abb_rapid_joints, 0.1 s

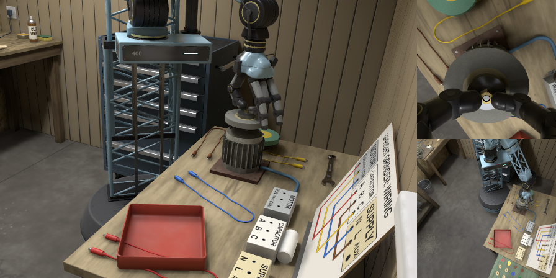R joints -4 33 20 111 -18 39 12, 634 206 191, 0 -1 -100, 92 38 0, 11, tips 0 -18 157, 30 98 175, 0 16 160, -30 98 174. Torso joints 564. Base. Camera 1642 -234 575, -87 28 -40, 28 96 7
MoveAbsJ [-4.3,32.7,19.7,111.4,-17.7,39.0,12.5], vmax, fine, tool0;
g_MoveTo 10.6;
Set_thumb [0.0,-17.9,156.8];
Set_index [30.3,98.1,174.8];
Set_middle [0.0,15.9,159.6];
Set_ring [-30.3,98.4,174.4];
Set_torso [563.8];
Set_base [0.0,0.0,0.0];

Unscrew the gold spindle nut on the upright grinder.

MoveAbsJ [0.8,34.1,26.4,111.4,-23.3,40.2,-9.8], vmax, fine, tool0;
g_MoveTo 0.0;
Set_thumb [0.0,-14.7,155.3];
Set_index [30.3,96.5,175.6];
Set_middle [0.0,7.3,155.6];
Set_ring [-30.3,96.4,175.7];
